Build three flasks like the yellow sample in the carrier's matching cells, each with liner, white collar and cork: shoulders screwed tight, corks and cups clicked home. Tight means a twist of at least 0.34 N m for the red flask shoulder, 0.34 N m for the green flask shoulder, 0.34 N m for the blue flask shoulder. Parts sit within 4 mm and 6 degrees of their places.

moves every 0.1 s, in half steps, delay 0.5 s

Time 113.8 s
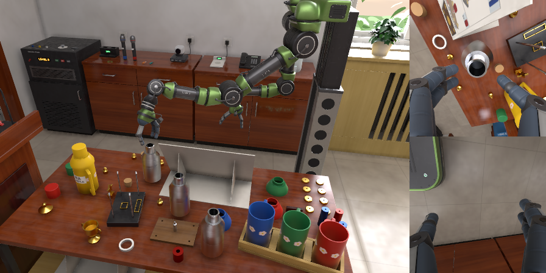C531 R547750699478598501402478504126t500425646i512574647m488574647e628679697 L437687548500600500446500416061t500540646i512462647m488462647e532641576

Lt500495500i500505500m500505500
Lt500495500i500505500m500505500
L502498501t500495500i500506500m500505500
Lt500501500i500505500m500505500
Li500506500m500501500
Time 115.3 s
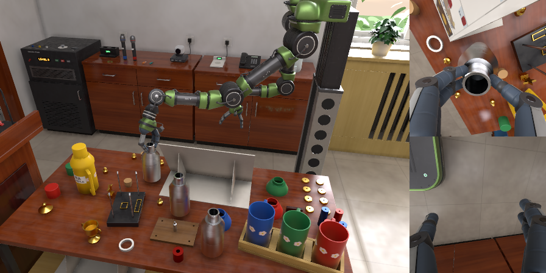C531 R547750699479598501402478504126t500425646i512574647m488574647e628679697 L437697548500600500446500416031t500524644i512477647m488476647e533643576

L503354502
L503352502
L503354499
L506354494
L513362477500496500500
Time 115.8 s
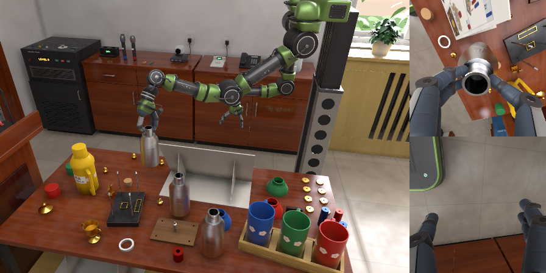C531 R547750699478598501402478504126t500425646i512574647m488574647e628679697 L438672548500600500446500416031t500524644i512477647m488476647e530639576

L525372457500492500500
L539398428500488500500
L552428405500484500500
L564462389500482500500
L572486382500480500500
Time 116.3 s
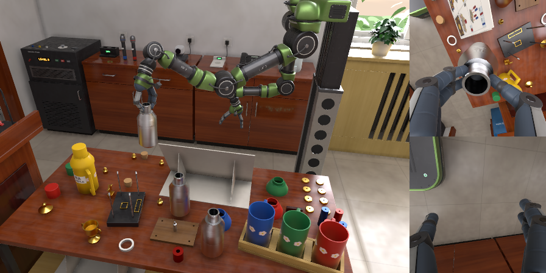C531 R547750699478598501402478504126t500425646i512574647m488574647e628679696 L438643548500600500446500416031t500524644i512477647m488476647e523627575

L577506383501480498500t500470487i500526489
L582514386500480500500
L585518388500480500500
L590518392498478499500
L593518394498478499500
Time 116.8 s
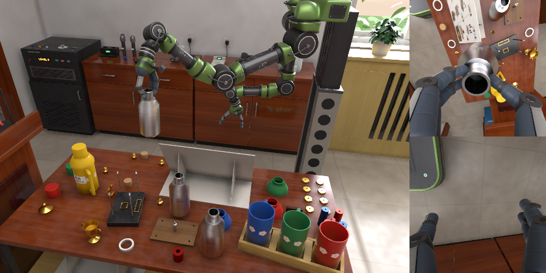C531 R547750699478598501402478504126t500425646i512574647m488574647e628679697 L445624533499600500453500412031t500524644i512477647m488476647e521619566

L597518399498478499500
L601520401500478500500
L603520405500478500500
L607520410500478500500
L610520413500478500500
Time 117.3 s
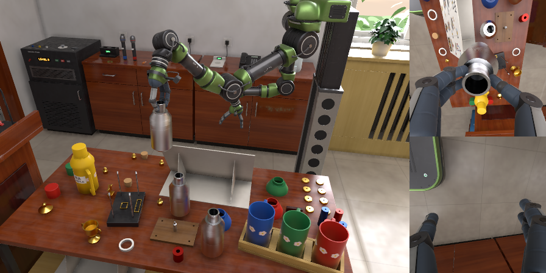C531 R547750699478598501402478504126t500425646i512574647m488574647e628679696 L460627509499600501466500406031t500524644i512477647m488476647e528625553

L614520418500478500500
L616520419501478498500
L620520424501478498500
L622520429499478497500
L626520434498478499500
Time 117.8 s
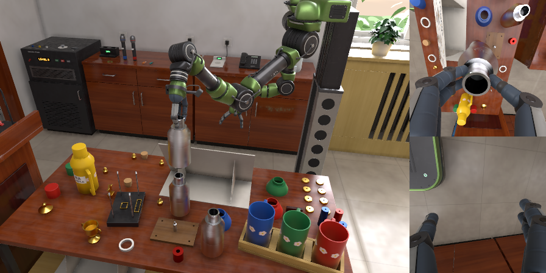C531 R547750699478598501402478504126t500425646i512574647m488574647e628679697 L480632489499600501482500402031t500524644i512477647m488476647e538632542

L627520439498478499500
L630520443500478500500
L631520449500478500500
L634522452500478500500
L635522458500476500500
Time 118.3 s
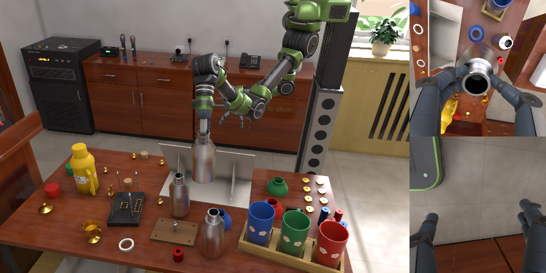C531 R547750699478598501402478504126t500425646i512574647m488574647e628679697 L503637472500600501497501400031t500524644i512477647m488476647e550638534

L635524462500476500500
L634526468498478499500
L615532476499482497500
L581538487499486497500
L547536495
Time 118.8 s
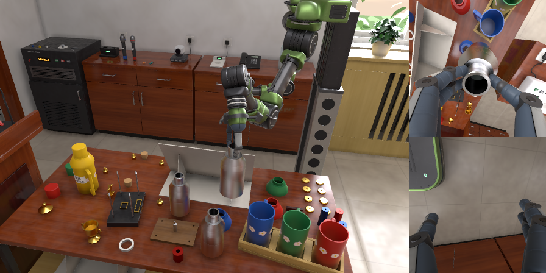C531 R547750699478598501402478504126t500425646i512574647m488574647e627679697 L529642459499600501513501401031t500524644i512477647m488476647e564644528

L519524499500496500500
hold
hold
Lt500471488m500526489
hold
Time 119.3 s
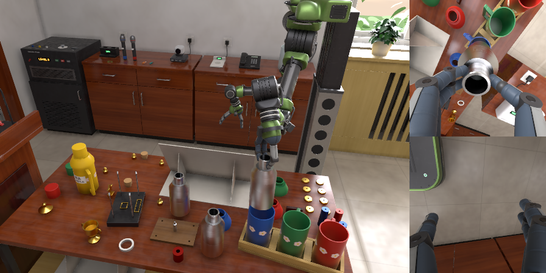C531 R547750699478598501402478504126t500425646i512574647m488574647e627679697 L553648453500600501527501404031t500524644i512477646m488476647e577650527

L503498502
L503504502502500501500
L502512504505500503500
L502520504
L501528503
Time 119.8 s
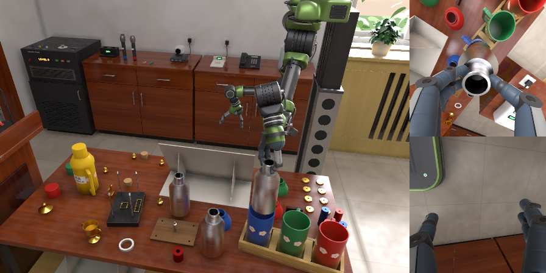C531 R547750699479598501402478504126t500425646i512574647m488574647e627679697 L555652452500600501529501404031t500524644i512477646m488476647e578652528

L502550501
L502574501
L503594502
L503602502
L503604502
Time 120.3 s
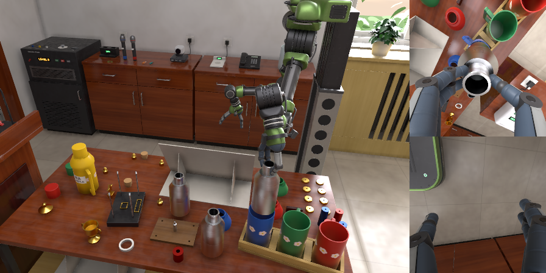C531 R547750699479598501402478504126t500425646i512574647m488574647e627679697 L555654452499600503529503404031t500525644i512477646m488476646e579652528

L503604502
L502606504
L502600504
L502578504
L502552504
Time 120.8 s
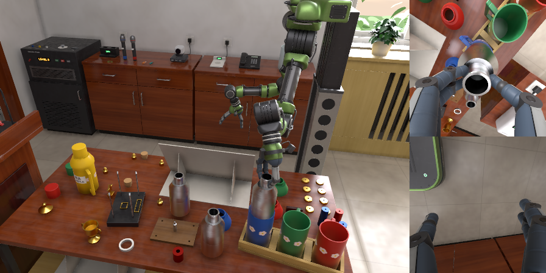C531 R547750699479598501402478504126t500425646i512574647m488574647e627679697 L555669452499600503529504404031t500525644i512477646m488476646e582658534

L502524501
hold
L502498501
hold
hold
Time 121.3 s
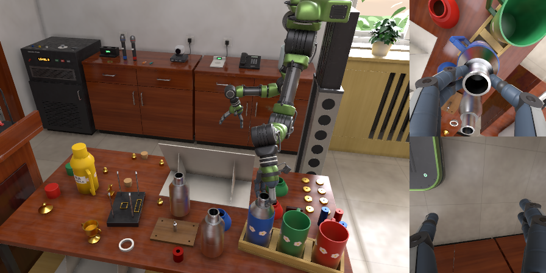C531 R547750699478598501402478504126t500425646i512574647m488574647e627679697 L555690452499600503529504404031t500525644i512477646m488476646e585663541

hold
Lt500478492i500520492m500520493
Lt500492498i500507498m500507498
L503496502t500501500i500499500m500499500
L503490502t500502500i500498500m500498500
L502466501t500503500i500497500m500497500
L498440503t500503500i500496500m500496500
L475426516499504502500t500513500i500487500m500487500
L445432531500510500500t500511501i500488500
L416456546500514500500m500491500
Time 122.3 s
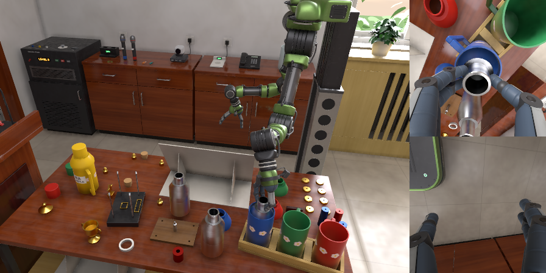C531 R547750699478598501402478504126t500425646i512574647m488574647e627679697 L555693452499600503529503404033t500526645i512476646m488475646e585664542

L396480553500518500500
L387498560500518500500m500499500
L383506562499520502500t500501500
L382506564499520502500
L382508564499520502500
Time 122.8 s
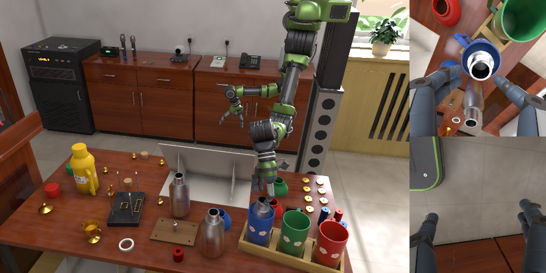C531 R547750699478598501402478504126t500425646i512574647m488574647e627679697 L552684454498600503527503404055t500537645i512465647m488464647e583663541

L381506563500520500500
L382506561498520499500
L382506561498520499500
L382506561497520501500
L382506564497520501500
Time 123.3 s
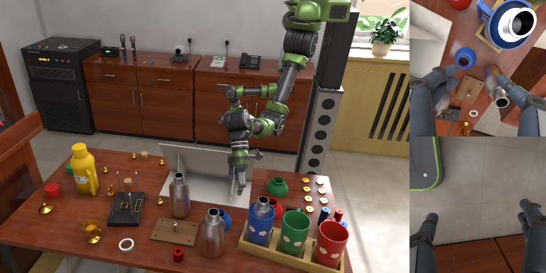C531 R547750699479598501402478504126t500425646i512574647m488574647e627679697 L529682466499600502514502401061t500540646i512461647m488461647e574662545

L382506564497520501500
L383506562497520501500
L390506559499518502500
L408504548499516502500
L431502539499512502500
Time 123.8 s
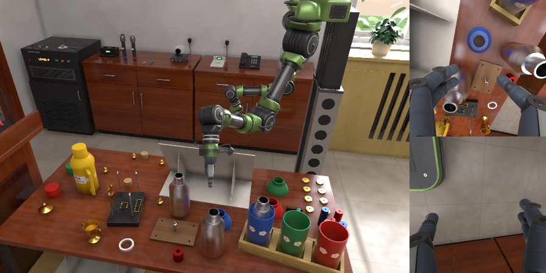C531 R547750699478598501402478504126t500425646i512574647m488574647e627679697 L505684478500600501500501400062t500540646i512461647m488461647e564659549

L461500524
hold
hold
hold
L502512501502500501500t500496500i500504500m500504500
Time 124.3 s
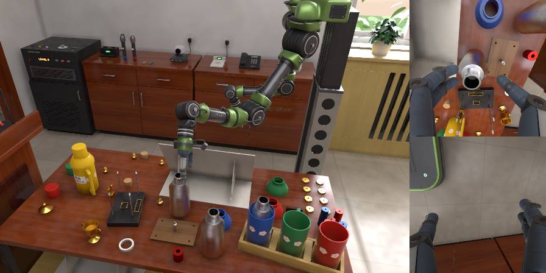C531 R547750699479598501402478504126t500425646i512574647m488574647e627679697 L481686490500600500487500401062t500540646i512461647m488461647e553654553

L499528502t500495500i500505500m500505500
L499548502t500495500i500505500m500505500
L501556503t500495500i500505500m500505500
L503552502t500495500i500505500m500505500
L503540502t500495500i500505500m500505500
